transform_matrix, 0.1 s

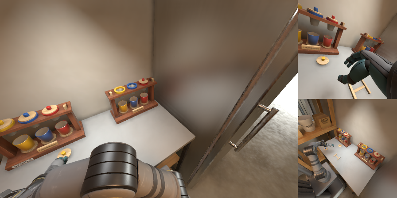R 392 334 160, 38 18 -91, 72 -68 16, 36, tips 13 15 104, 20 64 105, 5 63 106. Base. Camera 11 113 710, 66 -43 -62, -54 -84 0
matrix: 0.584 0.717 0.381 0.392 0.712 -0.678 0.184 0.334 0.390 0.164 -0.906 0.160; gripper: 0.036; thumb: 0.013 0.015 0.104; index: 0.020 0.064 0.105; middle: 0.005 0.063 0.106
base: 0.000 0.000 0.000

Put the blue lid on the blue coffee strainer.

matrix: 0.535 0.763 0.363 0.359 0.762 -0.621 0.185 0.394 0.366 0.177 -0.913 0.132
